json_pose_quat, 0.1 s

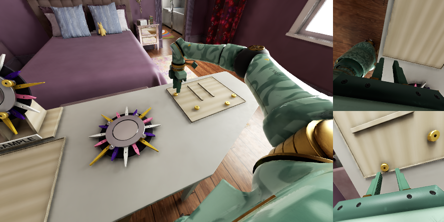R 627 -434 66, 0 0 -100, -96 26 0, 36. L 414 276 163, -1 0 -100, 96 -27 -1, 24. Base. Head -37 46. Camera 211 -49 467, 55 -42 -72, -60 -80 0
{"right": {"position": [0.627, -0.434, 0.066], "rotation": [0.001, -0.607, 0.795, 0.000], "gripper": 0.036}, "left": {"position": [0.414, 0.276, 0.163], "rotation": [0.004, -0.796, -0.605, 0.004], "gripper": 0.024}, "base": [0.000, 0.000, 0.000], "head": [-0.645, 0.804]}

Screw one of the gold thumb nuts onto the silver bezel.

{"right": {"position": [0.633, -0.449, 0.058], "rotation": [0.001, -0.661, 0.750, -0.002]}}
